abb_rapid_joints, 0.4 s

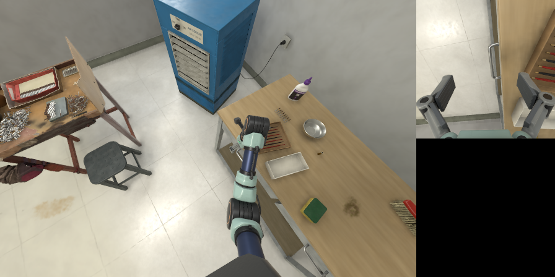R joints 35 22 93 0 -115 -35, 373 -265 202, 0 0 -100, 0 -100 0, 96. Torso joints 260. Base. Camera 251 -24 868, 33 -15 -93, -43 -90 0
MoveAbsJ [35.4,22.1,93.0,0.0,-115.2,-35.4], vmax, fine, tool0;
g_MoveTo 96.0;
Set_torso [259.7];
Set_base [0.0,0.0,0.0];

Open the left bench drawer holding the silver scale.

MoveAbsJ [32.9,12.2,101.1,-6.5,-105.0,-37.3], vmax, fine, tool0;
g_MoveTo 56.0;
